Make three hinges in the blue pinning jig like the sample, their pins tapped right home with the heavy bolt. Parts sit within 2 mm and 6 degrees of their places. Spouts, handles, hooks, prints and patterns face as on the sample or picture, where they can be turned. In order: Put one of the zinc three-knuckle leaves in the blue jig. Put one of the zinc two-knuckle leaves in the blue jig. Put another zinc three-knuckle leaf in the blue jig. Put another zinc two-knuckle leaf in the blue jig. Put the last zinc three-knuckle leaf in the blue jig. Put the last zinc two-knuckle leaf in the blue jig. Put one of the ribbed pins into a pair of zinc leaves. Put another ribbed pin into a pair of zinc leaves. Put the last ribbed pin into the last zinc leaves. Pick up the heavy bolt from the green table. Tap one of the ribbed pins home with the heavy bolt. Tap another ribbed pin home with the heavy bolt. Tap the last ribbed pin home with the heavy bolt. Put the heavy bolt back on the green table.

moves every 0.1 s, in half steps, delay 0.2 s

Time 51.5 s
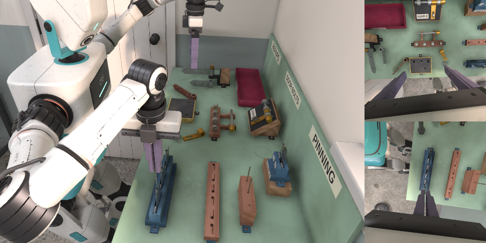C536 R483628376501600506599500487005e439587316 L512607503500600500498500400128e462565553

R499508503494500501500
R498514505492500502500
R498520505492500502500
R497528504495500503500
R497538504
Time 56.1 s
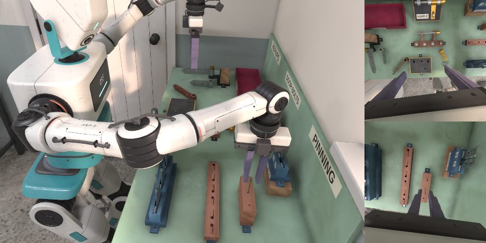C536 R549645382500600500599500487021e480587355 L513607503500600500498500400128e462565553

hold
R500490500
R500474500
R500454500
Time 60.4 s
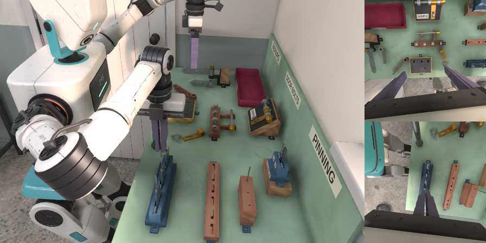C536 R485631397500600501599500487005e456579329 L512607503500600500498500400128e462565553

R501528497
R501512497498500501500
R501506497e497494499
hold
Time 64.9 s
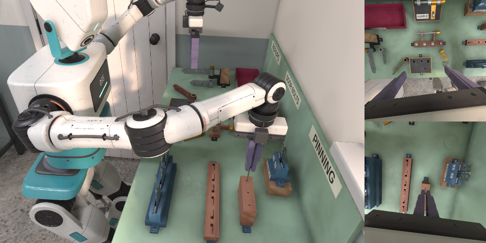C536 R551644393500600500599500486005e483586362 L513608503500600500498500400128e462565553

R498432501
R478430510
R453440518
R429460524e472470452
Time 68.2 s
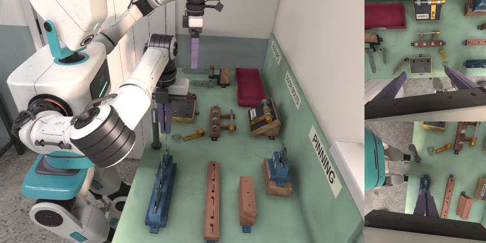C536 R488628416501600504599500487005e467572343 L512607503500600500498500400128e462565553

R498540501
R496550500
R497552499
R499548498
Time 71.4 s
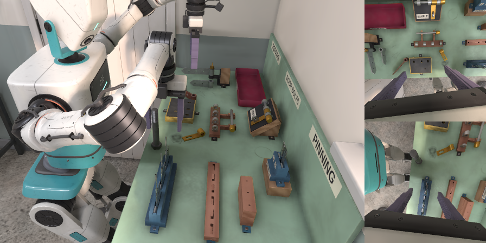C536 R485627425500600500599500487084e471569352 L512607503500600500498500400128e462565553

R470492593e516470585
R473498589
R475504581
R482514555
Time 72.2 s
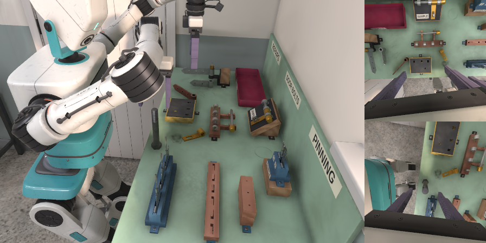C536 R477629453500600500599500487084e477564378 L513607503500600500498500400128e462565553

R500516500
R500536500
R500560500
R500578500
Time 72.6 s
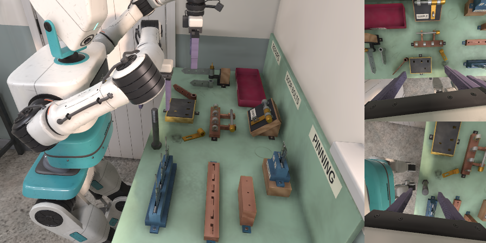C536 R477633453500600500599500487084e478565378 L512607503500600500498500400128e462565553

R500586500
R500582500e514528509
R500564500
R500544500
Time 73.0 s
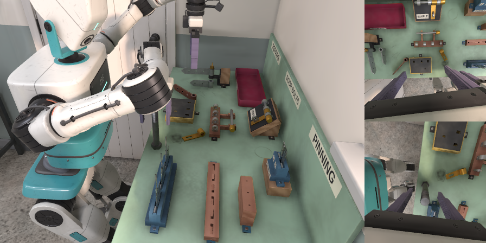C536 R477651453500600500599500487084e481572379 L513608503500600500498500400128e462565553

R500522500
hold
hold
hold
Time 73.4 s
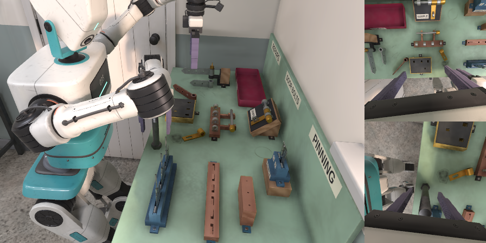C536 R477657453500600500599500487084e482575379 L513607503500600500498500400128e462565553

hold
R500500500499502498460
R500500500499502498460
R500500500500500500460
R500500500500498500460
R500500500500500500460
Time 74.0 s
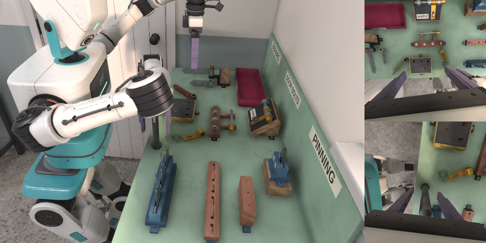C536 R477657453500600500599500487059e482574379 L513607503500600500498500400128e462565553

R500500500500500500468
hold
R500500500
hold
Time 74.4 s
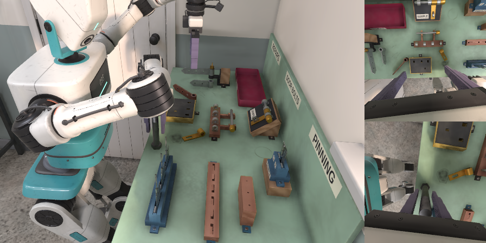C536 R477657453500600500599500487028e482575379 L513607503500600500498500400128e462565553

hold
R500492500
R500476500
R501446502
R501418502
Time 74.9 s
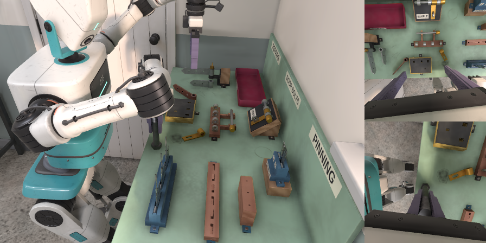C536 R477656453500600500599500487023e482574379 L513608503500600500498500400128e462565553

R500396500
R498390501
R502392495500500500500
R508398480
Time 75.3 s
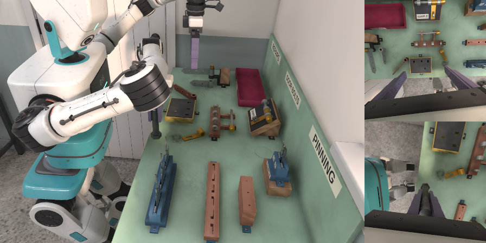C536 R477638453500600500599500487023e478566378 L513607503500600500498500400128e462565553

R516408458
R522422436e474480448
R523438420e474490434
R519452408e474500426
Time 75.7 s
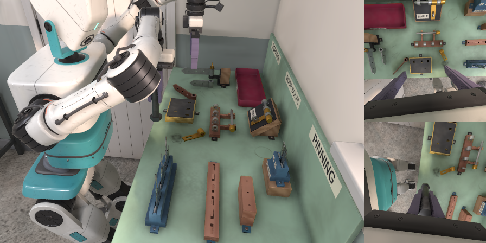C536 R479617446500600500599500487023e473560370 L513608503500600500498500400128e462565553

R511464401e471508420
R504474398e458502418
R502478397e450500418
R499478396e442500422
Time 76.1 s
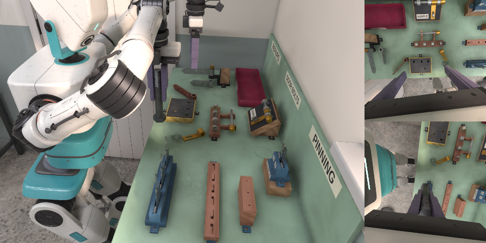C536 R483608426500600501599500487023e466561353 L513608503500600500498500400128e462565553

R499480396e437500429
R499478396e432500436
R500478398e433504443
R500482398e436510448
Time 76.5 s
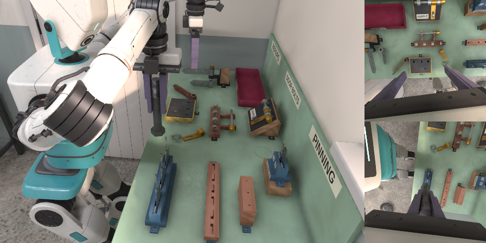C536 R483604403500600500599500487023e452562336 L513608503500600500498500400128e462565553

R501498409e442514456
R502526427e456526460
R501540454e477530469
R500538479e491522482
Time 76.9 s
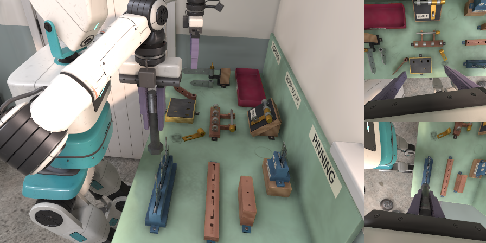C536 R483603381500600501599500487023e440566325 L513608503500600500498500400128e462565553

R500526496
hold
R501498502
hold
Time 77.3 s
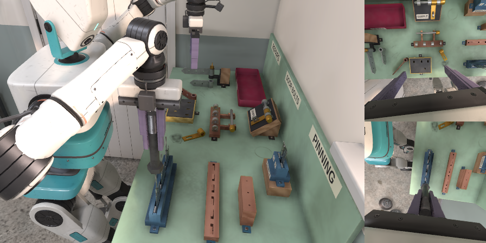C536 R483611377500600500599500487023e438570323 L513608503500600500498500400128e462565553

hold
R498536501
R498570501
R497554499
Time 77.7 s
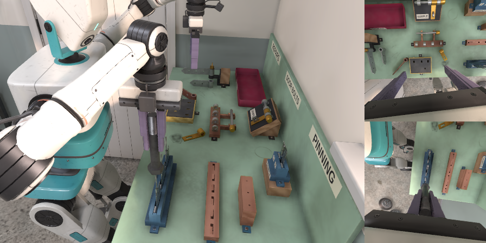C536 R483614377500600500599499487023e438571322 L513607503500600500498500400128e462565553

R498520501
R502486499
R502466499
R500498500e496496500
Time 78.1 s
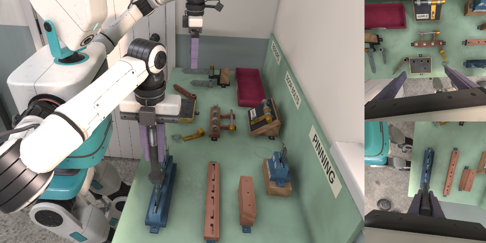C536 R483619377500600500599500487023e439574321 L513608503500600500498500400128e462565553

R496550502e494516489
R497550499e497518490
R499522498
R502484499
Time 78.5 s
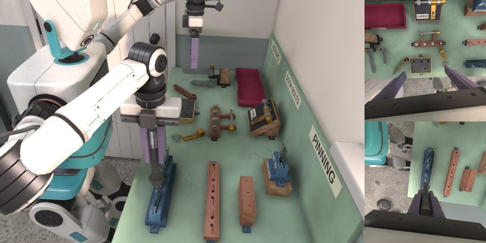C536 R483623377501600500599499487023e438575320 L512607503500600500498500400128e462565553

R502464499
R501498502
R496548502
R497548499
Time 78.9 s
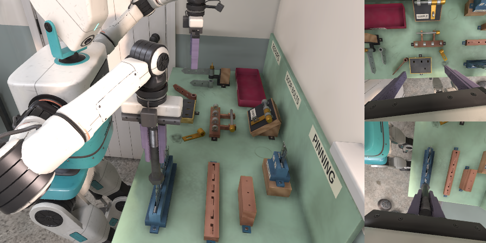C536 R483622377500600500599500487023e438574320 L513608503500600500498500400128e462565553

R499520498
R502484499
R502464499e499482507
R500496500e496494500
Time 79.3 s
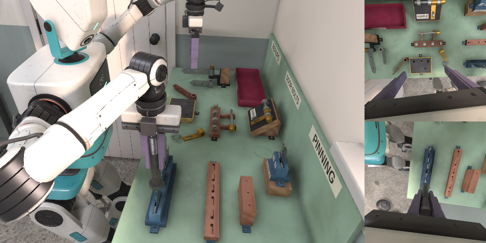C536 R483626377500600500599500487023e438576319 L513608503500600500498500400128e462565553

R496544502e495516491
R497544499e498516492
R500516500
R502484499
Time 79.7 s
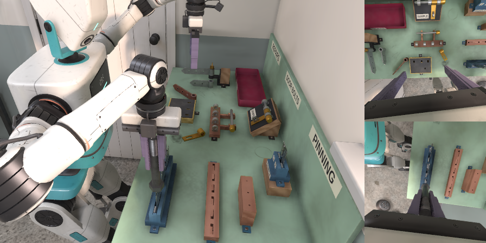C536 R483629377501600500599499487023e438577319 L512607503500600500498500400128e462565553

R502464499
R500490500
R496534502
R498538501
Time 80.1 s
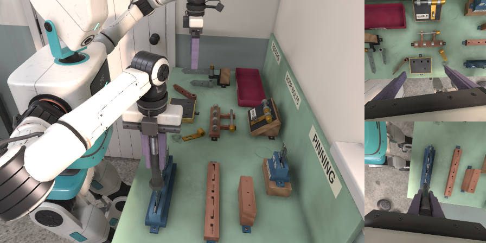C536 R483626377500600500599500487023e438576319 L513608503500600500498500400128e462565553

R498514501
R500488500
R502456499e498478510
R504428512
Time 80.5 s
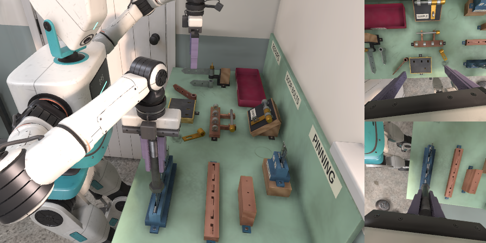C536 R483629377500600500599500487023e438577319 L513608503500600500498500400128e462565553

R502420529
R506432545
R508448557
R507466569
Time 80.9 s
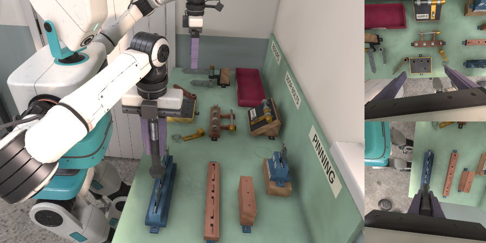C536 R484614383500600500599500487023e441569325 L513607503500600500498500400128e462565553

R508482570e529460546
R506494549
R503506523
R501542506
